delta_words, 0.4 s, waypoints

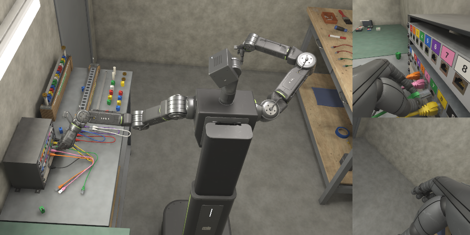R 465 1234 1715, 0 100 0, -2 0 100, 81, tips 13 -10 103, 18 89 104, 3 90 105, -11 90 102, -24 88 86. L -479 1484 1204, -66 75 -10, -6 7 100, 2, tips 15 -28 104, 13 -50 105, 6 -38 53, -8 -37 47, -19 -35 43. Base. Camera 1588, 6 71 70, 100 -8 0

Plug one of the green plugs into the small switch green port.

R right 0 tipaway 0 L left 3 tipaway 3 ccw 4 close 2t501489497i502512496m500500501r500500500l501500500 B500500500
